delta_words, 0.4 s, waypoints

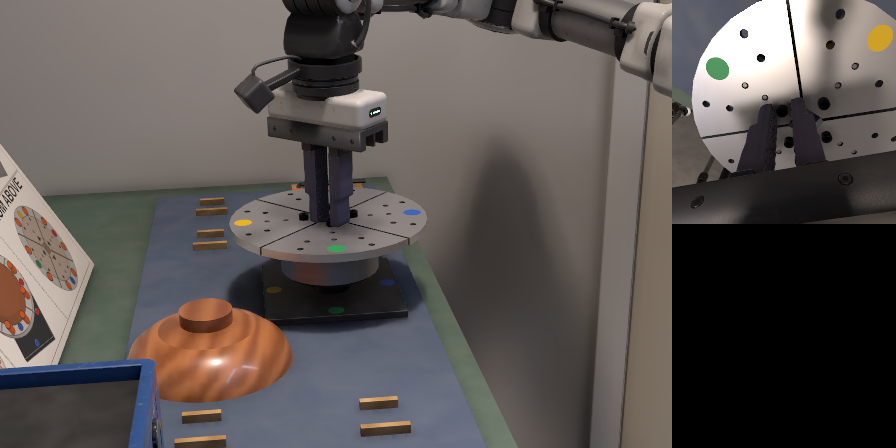R -16 335 943, 0 100 0, -80 0 59, 15. Camera 446, -1 35 94, 100 3 0

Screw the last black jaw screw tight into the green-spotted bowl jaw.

R right 0 ccw 55
